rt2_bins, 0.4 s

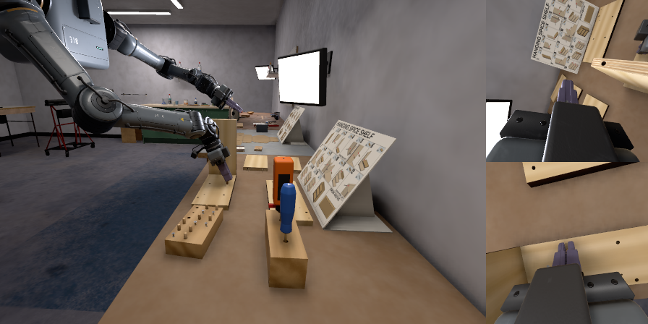R 548 15 908, 42 -2 -91, -6 -100 0, 6. L 584 194 1157, 77 -42 -49, -57 -10 -81, 0. Base. Camera 596 -861 1227, 1 96 -28, 100 0 2

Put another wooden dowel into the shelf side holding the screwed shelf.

0 128 128 117 128 128 128 255 128 128 128 128 128 128 255 128 128 128
